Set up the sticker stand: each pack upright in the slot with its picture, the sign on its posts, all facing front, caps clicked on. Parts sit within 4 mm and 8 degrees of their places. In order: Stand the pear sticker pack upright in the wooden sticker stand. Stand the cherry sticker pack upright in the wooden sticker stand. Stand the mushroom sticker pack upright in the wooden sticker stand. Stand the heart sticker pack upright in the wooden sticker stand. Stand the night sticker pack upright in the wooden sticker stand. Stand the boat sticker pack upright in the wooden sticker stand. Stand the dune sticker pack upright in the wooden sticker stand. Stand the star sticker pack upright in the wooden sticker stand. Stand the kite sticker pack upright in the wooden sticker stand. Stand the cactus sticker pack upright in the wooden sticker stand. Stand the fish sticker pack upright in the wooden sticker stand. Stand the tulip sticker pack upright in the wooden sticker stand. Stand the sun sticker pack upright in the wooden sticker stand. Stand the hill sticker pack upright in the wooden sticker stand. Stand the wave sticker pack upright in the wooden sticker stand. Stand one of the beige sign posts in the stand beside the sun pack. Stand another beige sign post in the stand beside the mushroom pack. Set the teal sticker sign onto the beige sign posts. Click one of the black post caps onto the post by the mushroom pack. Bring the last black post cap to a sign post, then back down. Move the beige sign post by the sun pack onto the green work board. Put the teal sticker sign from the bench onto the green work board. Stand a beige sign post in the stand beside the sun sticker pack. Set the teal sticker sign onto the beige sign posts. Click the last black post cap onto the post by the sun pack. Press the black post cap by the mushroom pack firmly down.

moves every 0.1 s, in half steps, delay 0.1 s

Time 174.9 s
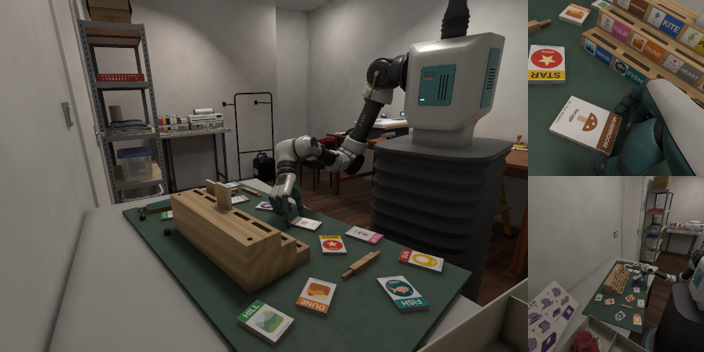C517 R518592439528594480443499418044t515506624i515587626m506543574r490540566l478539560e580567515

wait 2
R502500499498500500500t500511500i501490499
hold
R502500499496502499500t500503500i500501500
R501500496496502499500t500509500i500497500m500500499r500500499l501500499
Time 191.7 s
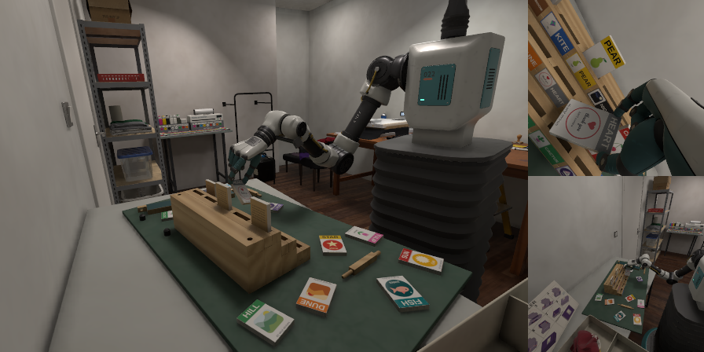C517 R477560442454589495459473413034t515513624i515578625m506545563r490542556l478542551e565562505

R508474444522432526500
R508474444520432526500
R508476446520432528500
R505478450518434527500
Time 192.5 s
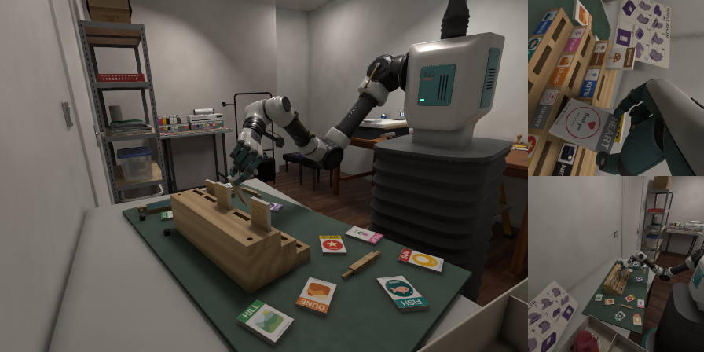C517 R477553421439572466549499413034t515513624i515578625m506545563r490542556l478542551e552554493

R504498470505460520500
R503510482503474513500
R504516491502486507500
R503514497
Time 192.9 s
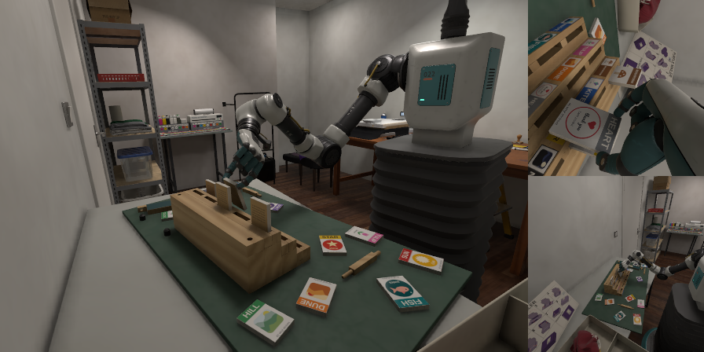C517 R478555416441566455566507425034t515513624i515578625m506545563r490542556l478542551e550552490

hold
R502500499
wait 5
R504496501
hold
hold
hold
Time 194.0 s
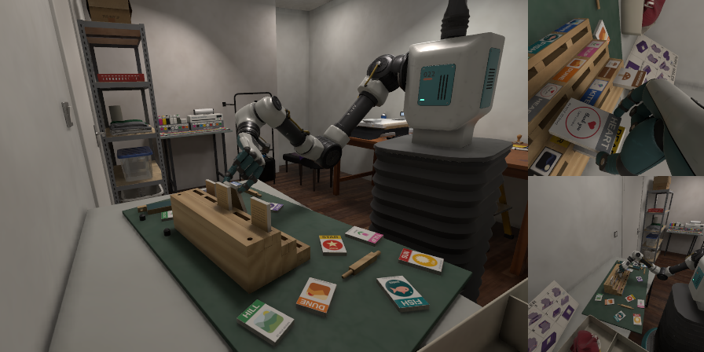C517 R478556416441567455566507425034t515513624i515578625m506545563r490542556l478542551e550552490

R504504499502498499500
R505510497505498497500
R503510497
R501506496
R499504496
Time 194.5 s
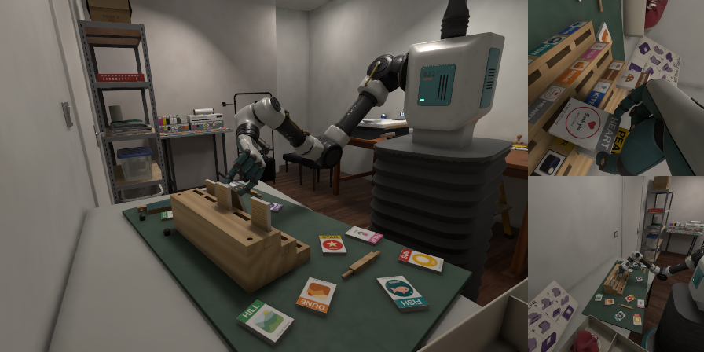C517 R478558416442568456566508426034t515513624i515578625m506545563r490542556l478542551e550552489

R500502494
R501500494
R503500497
R502500499498502500500
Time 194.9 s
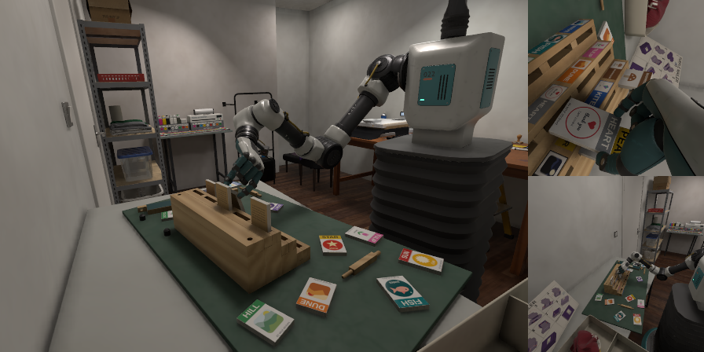C517 R477559415442568456566508426034t515513624i515578625m506545563r490542556l478542551e551552488

R501502502497502497500
R500504506491504494500
R499504512488506491500
R510502517
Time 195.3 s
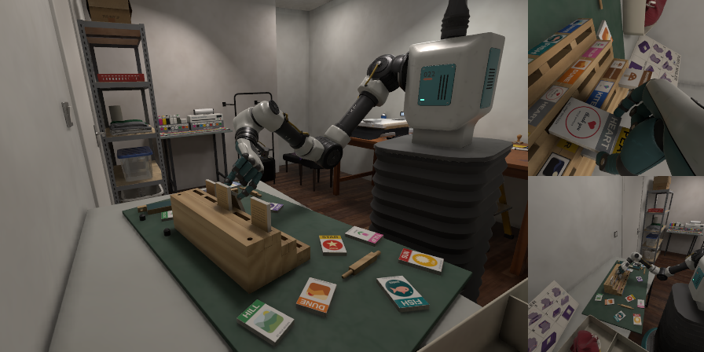C517 R477560415443568454565503424034t515513624i515578625m506545563r490542556l478542551e551553491

R520498520
R528502518
R525508517
R519514513502500500500
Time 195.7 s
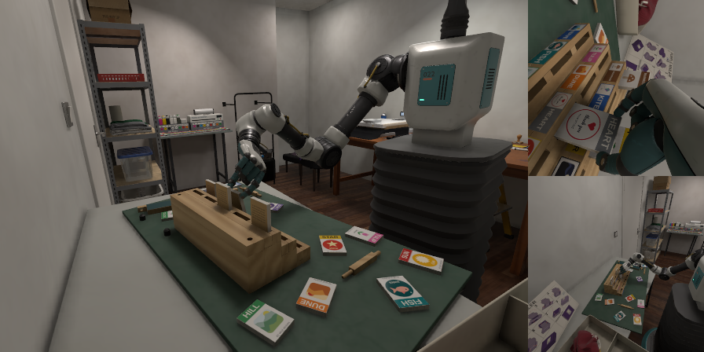C517 R480561419444568453564500423034t515513624i515578625m506545563r490542556l478542551e553555497

R511514507
R506508501
hold
hold
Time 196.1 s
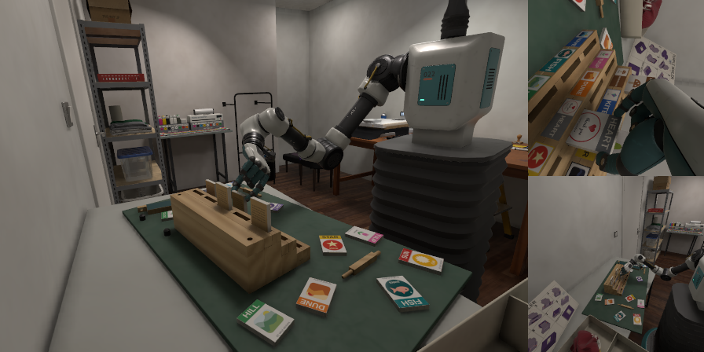C517 R482564420444568454564501423034t515513624i515578625m506545563r490542556l478542551e554556498

hold
Rt501508499i501493499
R504494501t499500500i500499500
R508488502t500498500i500502500
R513478507t500496500i500504500
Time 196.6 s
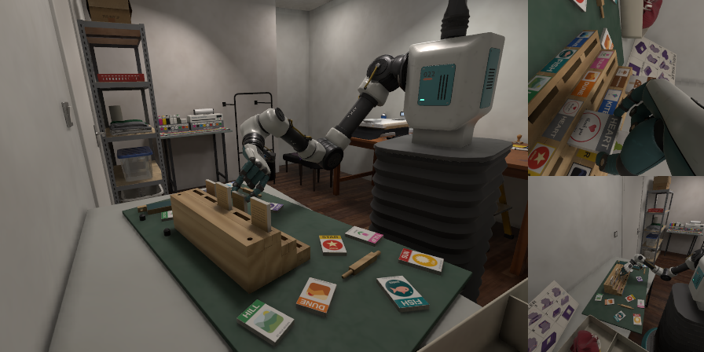C517 R482563420444569454564500423036t515511624i515579625m506545563r490542556l478542551e554556499

R516468517500504498500t500494500i500507500m500499503r500500502l500499501
R516460525501510494500t500495500i500506500m500499507r500499504l501498503
R508464535499522487500t500499500m500498507l501497504
R496472540498536483500m500500506r500499506l501499505
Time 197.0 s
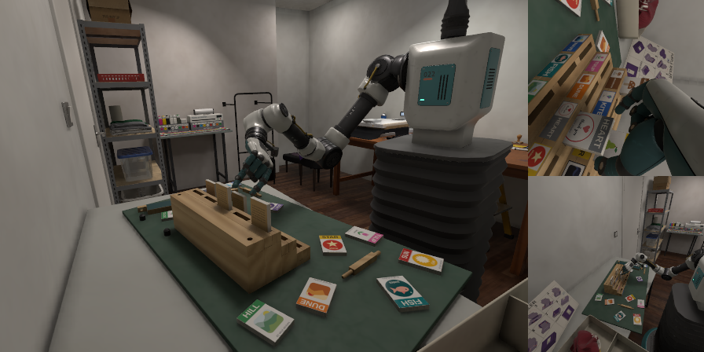C517 R484557425444571458559498419044t515506624i515586625m506543569r490541560l478540554e554555504

R481486549495550478500m500500505
R474494553492560473500r500499504l500500503
R469500558491566471500r500500502
R468500560489568472500m500500501r500500502l500500502
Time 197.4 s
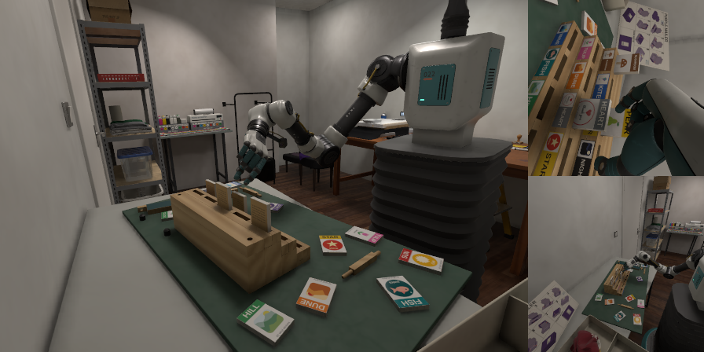C517 R480556434444578473530489405043t515507624i515587625m506543573r490540565l478539558e555555512

R467500564486568474500
R469502564486568474500
R467504566484568475500
R467508564484568475500
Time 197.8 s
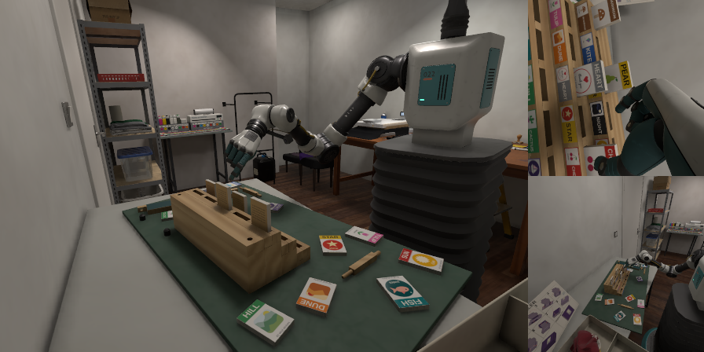C517 R473558449452587492477478405043t515507624i515587625m506543574r490540566l478539560e556554520

R465510565481568477500
R465510565481568479500
R464512567480570480500
R466514570480570480500
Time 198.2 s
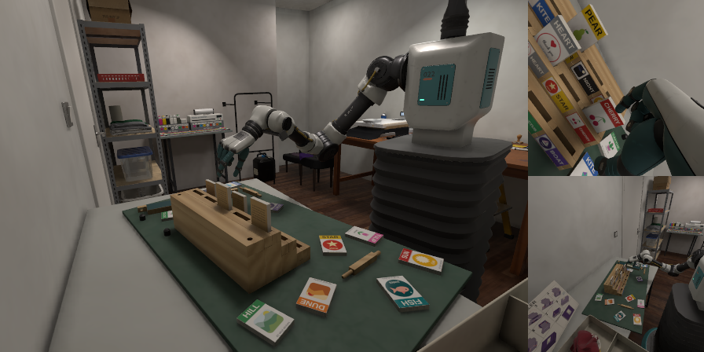C517 R466561462464593499434474429043t515507624i515587625m506543574r490540566l478539560e557553524

R467518570478568482500
R467518570477568484500
R469520571476570488500
R471520571476572488500
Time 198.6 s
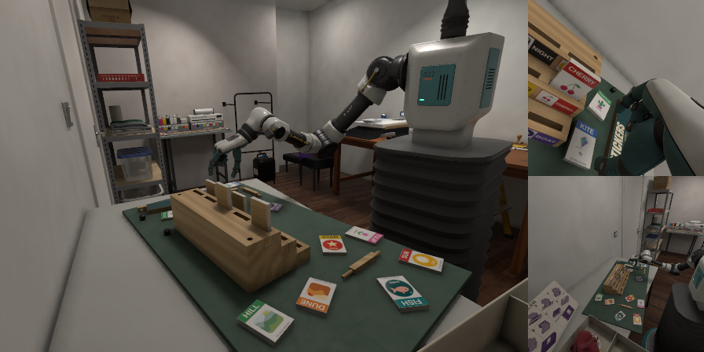C517 R459565476475597498408476470043t515507624i515587625m506543574r490540566l478539560e556552527

R473520572476572490500
R475520572475570492500
R475520574477570494500
R475520574476570496500
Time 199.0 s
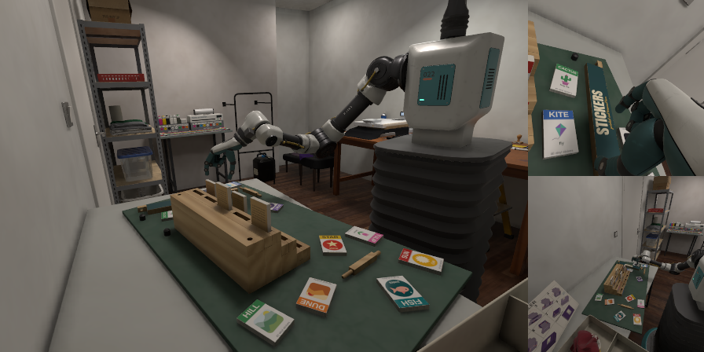C517 R454569490479598493404481519043t515507624i515587625m506543574r490540566l478539560e555550528

R475520572476572498500
R478520571475572500500
R480520571475570500500
R480520569475568502500
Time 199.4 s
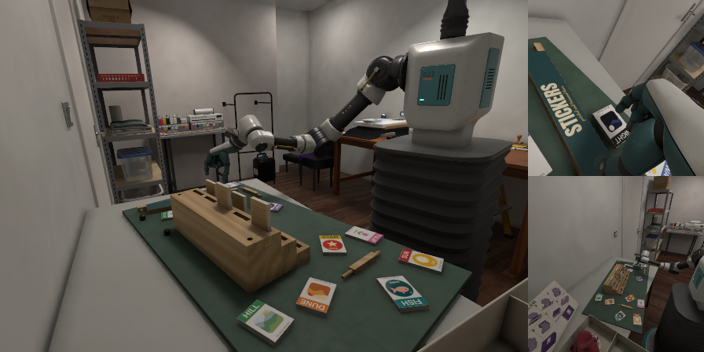C517 R449574502476596488420488559043t515507624i515587625m506543574r490540566l478539560e553549526

R484522562479560503500
R489524551483550502500
R495528534489534501500
R499528520494522500500
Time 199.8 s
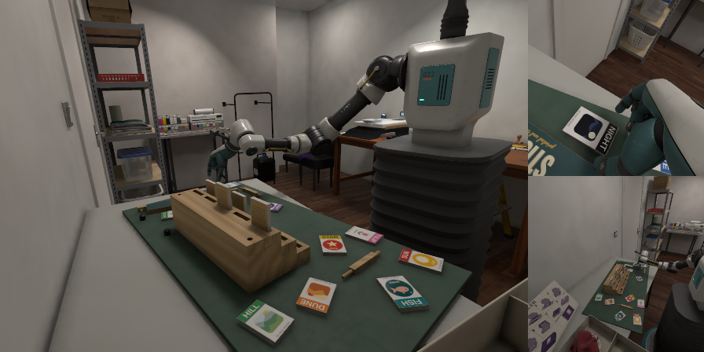C517 R446579514470594484448498585043t515507624i515587625m506543574r490540566l478539560e550548524

R502522509
R501514502
R502506499
hold
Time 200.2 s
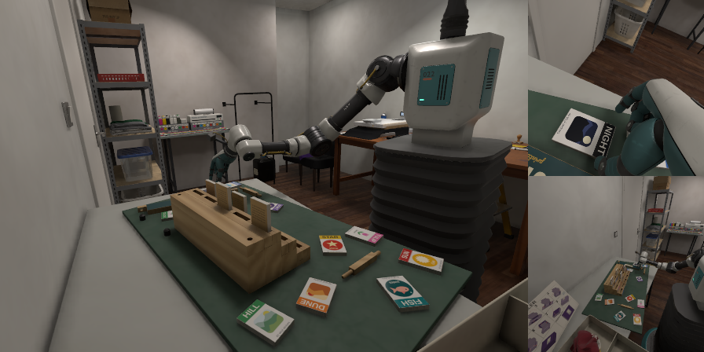C517 R445583516469594485453499588043t515507624i515587625m506543574r490540566l478539560e550548523

hold
hold
R502504500
R504514501
R504526501
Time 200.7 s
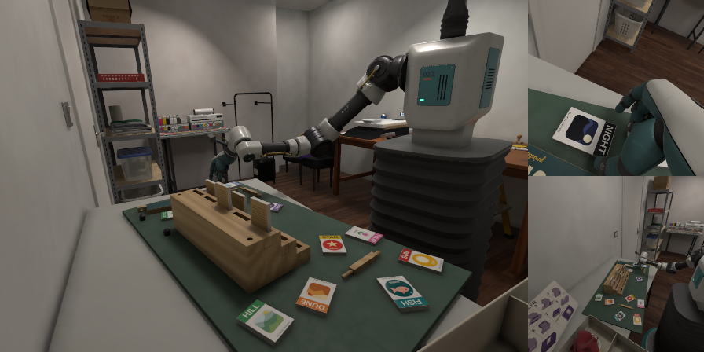C517 R445584516469594485453499588043t515507624i515587625m506543574r490540566l478539560e550549522

R504530499
R502528499
R502522499
R502514500
